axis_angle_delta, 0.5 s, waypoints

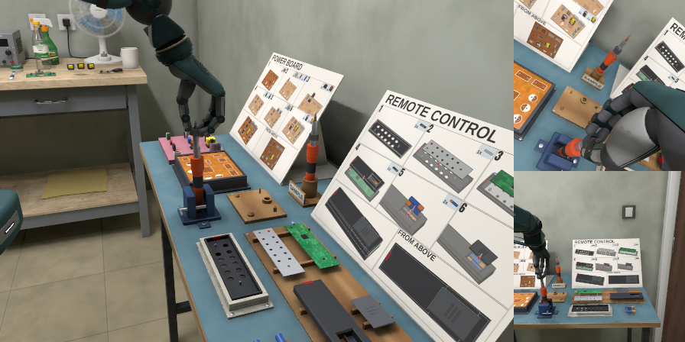R 510 180 197, -21 5 -98, 96 17 -20, 11, tips 16 33 124, 24 58 125, 6 60 125. Base. Camera 614 -568 431, 2 92 -40, 100 -1 2

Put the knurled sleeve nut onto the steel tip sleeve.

position: -0.1 -0.1 -0.2; rotation: 0.30 -0.95 0.01 5.7; gripper: 0.0; thumb: 0.0 1.3 -0.4; index: -0.1 -0.5 -0.2; middle: 0.0 -0.7 -0.3
base: 0.0 0.0 0.0
